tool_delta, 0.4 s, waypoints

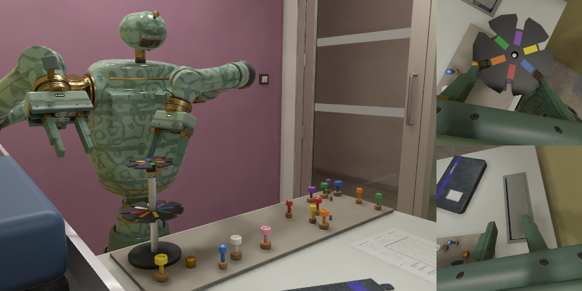R -263 119 655, 46 71 -54, -76 -1 -65, 40. L -143 196 909, -28 90 -34, -78 0 63, 91. Base. Camera 458, 0 18 98, 100 1 0

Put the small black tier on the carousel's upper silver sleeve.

R500500500 L494500513500501500490 B500500500
